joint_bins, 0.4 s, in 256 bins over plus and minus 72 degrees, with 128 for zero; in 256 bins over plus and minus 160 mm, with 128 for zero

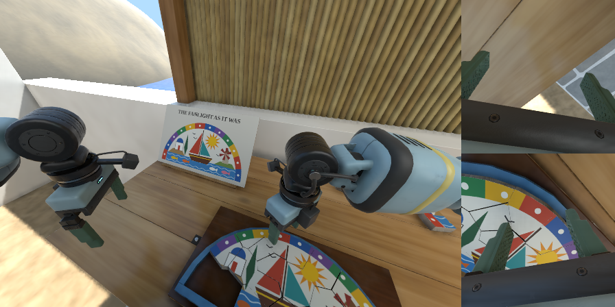R joints 125 33 -86 115 -85 94 46, 444 -107 70, 0 0 -100, 59 -81 0, 64. L joints 148 64 -104 122 104 -92 -20, 426 298 111, 0 0 -100, -97 -22 0, 110. Torso joints 325. Base. Camera 229 6 425, 83 6 -55, 7 -100 0

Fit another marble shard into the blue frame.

126 155 130 129 126 130 122 148 128 128 128 128 128 128 128 255 128 128 128 128
